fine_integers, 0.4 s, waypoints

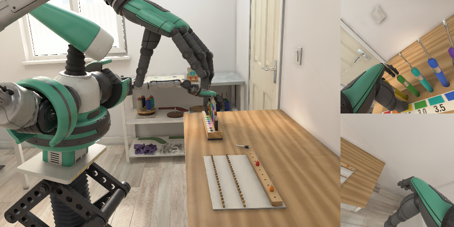R 481 -389 434, 0 0 -100, 100 0 0, 96, tips 15 -12 123, 21 106 124, 4 106 125, -13 107 122, -28 104 102. L 446 711 71, 28 12 -95, -88 -36 -30, 79, tips 15 0 124, 23 -93 126, 6 -94 125, -10 -40 66, -21 -39 59. Base. Camera 603 -880 522, -24 93 -28, 97 24 -5
48124,-38895,43407,22199,22229,22,9600,1495,-1203,12307,2111,10564,12424,395,10633,12533,-1255,10668,12163,-2815,10435,10223,44584,71060,7144,-23821,16081,-2467,7885,1476,38,12428,2349,-9341,12572,648,-9354,12528,-986,-4045,6630,-2133,-3894,5851,0,0,0

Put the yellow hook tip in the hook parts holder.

48201,-38737,43438,22194,22223,5,9600,1492,-1200,12307,2112,10562,12425,393,10631,12533,-1256,10666,12164,-2816,10434,10224,44481,71172,6574,-23878,16088,-2556,7878,1460,-38,12424,2341,-9329,12567,676,-9381,12521,-1002,-4034,6556,-2123,-3893,6042,-7,-22,3
